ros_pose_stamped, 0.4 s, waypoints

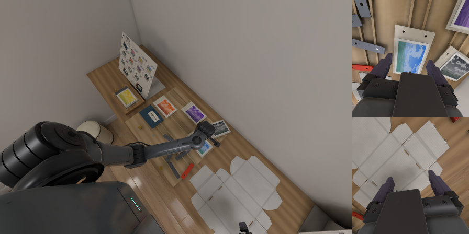R 251 -356 131, 27 -20 -94, -56 -83 2, 94. L 444 89 63, 0 0 -100, 100 -5 0, 94. Base. Head 47 66. Camera 201 43 867, 28 30 -91, 73 -68 0
right_pose: {position: {x: 0.2512, y: -0.3560, z: 0.1314}, orientation: {x: 0.942, y: -0.290, z: 0.160, w: 0.058}}
right_gripper: {position: 0.0940}
left_pose: {position: {x: 0.4435, y: 0.0892, z: 0.0626}, orientation: {x: -0.724, y: -0.690, z: 0.000, w: 0.003}}
left_gripper: {position: 0.0940}
base: {forward: 0.0000, left: 0.0000, turn_left: 0.000}
head: {pan: 0.819, tilt: 1.152}

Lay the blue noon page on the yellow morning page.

right_pose: {position: {x: 0.2515, y: -0.3559, z: 0.1315}, orientation: {x: 0.942, y: -0.290, z: 0.160, w: 0.058}}
left_pose: {position: {x: 0.4419, y: 0.0899, z: 0.0348}, orientation: {x: -0.723, y: -0.690, z: -0.021, w: -0.022}}
head: {pan: 0.818, tilt: 1.152}
